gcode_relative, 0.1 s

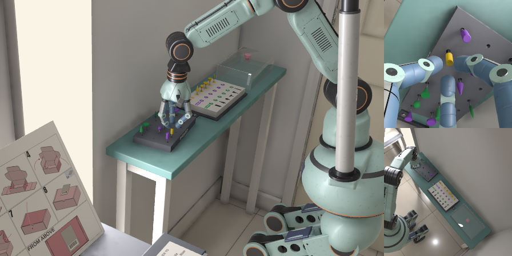R 409 299 74, 0 0 -100, 99 15 0, 16, tips 0 -16 146, 14 8 146, -14 8 146. Base. Camera -288 1576 872, 39 -78 -49, -87 -48 9

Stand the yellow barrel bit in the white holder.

G91 G1 X0.4 Y0.4 Z-6.0 A0.0 B0.0 C0.0 S15.6
